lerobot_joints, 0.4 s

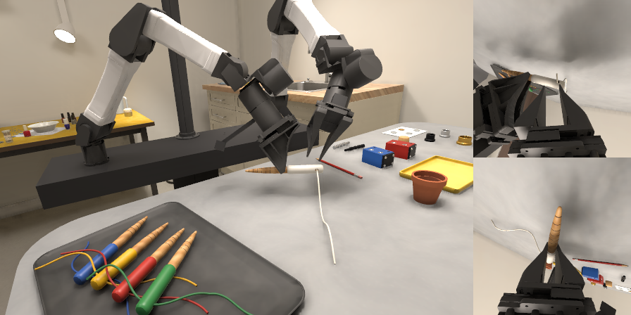R joints 53 38 84 21 101 -9, 411 97 66, 50 34 -79, -78 57 -25, 15. L joints 5 16 112 25 54 -20, 435 178 90, 31 -61 -73, 61 71 -34, 26. Camera 899 -231 312, -86 38 -34, 43 90 -6
{"right_j1.pos": 52.8, "right_j2.pos": 38.4, "right_j3.pos": 84.2, "right_j4.pos": 21.4, "right_j5.pos": 101.1, "right_j6.pos": -9.3, "right_grip.pos": 19, "left_j1.pos": 5.3, "left_j2.pos": 16.4, "left_j3.pos": 112.3, "left_j4.pos": 24.9, "left_j5.pos": 54.4, "left_j6.pos": -19.6, "left_grip.pos": 35}

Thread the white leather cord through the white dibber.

{"right_j1.pos": 52.8, "right_j2.pos": 38.4, "right_j3.pos": 84.2, "right_j4.pos": 21.4, "right_j5.pos": 101.1, "right_j6.pos": -9.3, "right_grip.pos": 13, "left_j1.pos": 4.8, "left_j2.pos": 17.2, "left_j3.pos": 112.5, "left_j4.pos": 23.8, "left_j5.pos": 53.9, "left_j6.pos": -20.2, "left_grip.pos": 35}
